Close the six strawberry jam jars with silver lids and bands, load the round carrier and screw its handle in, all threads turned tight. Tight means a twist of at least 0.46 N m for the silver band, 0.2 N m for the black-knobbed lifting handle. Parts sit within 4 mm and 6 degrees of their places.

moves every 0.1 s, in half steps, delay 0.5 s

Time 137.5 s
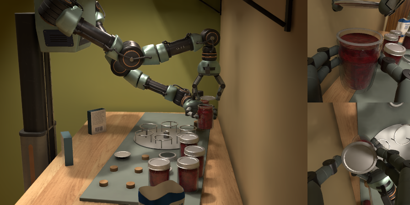C513 R554587650500600500401500513059t500461646i512538647m488538646e475544642 L552608651534512407406500466061t500539645i512461646m488460646e463565724

hold
hold
R494498500
L494494500
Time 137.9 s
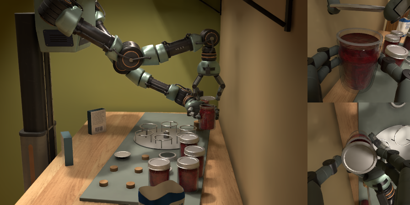C513 R554587650501600500401501512059t500461646i512538647m488538646e475544642 L553608650533513407406500466061t500539645i512461646m488460646e464564724

R496498499
hold
hold
R497506500
R494512500497500500500
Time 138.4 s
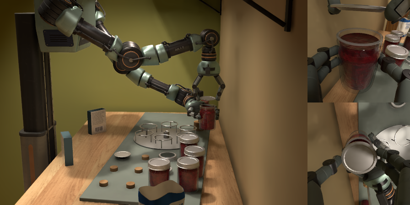C513 R554587650501600500401501513059t500461646i512538647m488538646e475545642 L553607650533513407406500466061t500539645i512461646m488460646e464564724

R494518500
R494520500498500499500
R496520499498500499500
R496518499
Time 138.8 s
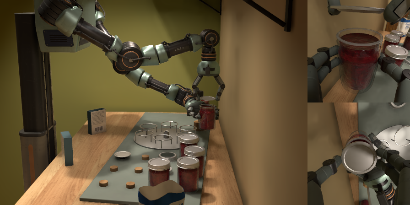C513 R554588650501600500401501513059t500461646i512538647m488538646e475545642 L553607650533513407406500466061t500539645i512461646m488460646e464564724

R497512500
R497508500
R497502500
hold
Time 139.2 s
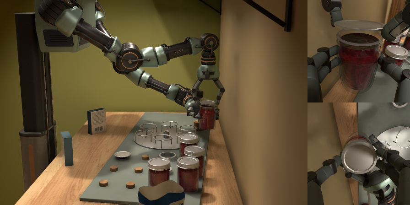C513 R553593650501600499401501513059t500461646i512538647m488538646e474546642 L553607650533513407406500466061t500539645i512461646m488460646e464564724

hold
R497498500500496500500m500498500
R497498500500494500500t500501500i500499500m500499500
R496498499500494500500t500499500i500501500m500501500
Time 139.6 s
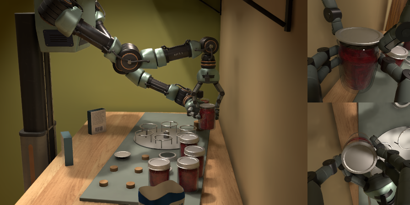C513 R553595650501600498401501513059t500461646i512538647m488538646e474546642 L553607650533513407406500466061t500539645i512461646m488460646e464564724

R494496500500494500500t500498500i500502500m500502500
R496486502500502500500t500496500i500504500m500504500
R496474499500510500500t500495500i500505500m500505500
R487472484500516500500t500493500i500507500m500508500
R475482465500518500500m500506500
